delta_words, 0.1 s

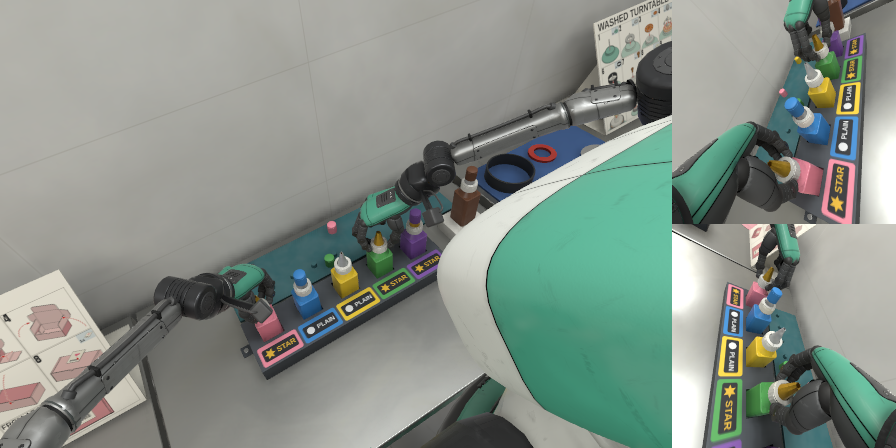R 28 654 522, 1 100 0, -100 1 4, 27, tips 15 27 124, 24 69 125, 6 69 125, -10 40 58, -21 41 52. L -207 654 384, 0 100 -1, -29 -1 -96, 27, tips 15 -26 124, 24 -68 125, 6 -69 125, -10 -41 57, -22 -41 52. Base. Camera 776, -7 74 66, 100 10 0

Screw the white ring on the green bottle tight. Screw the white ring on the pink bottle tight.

R near 1 cw 15 close 15t502516495i499492498m500492497r500500499l500501499 L right 0 cw 15 close 15t501485496i499508498m500507498r500500500l500500500 B500500500
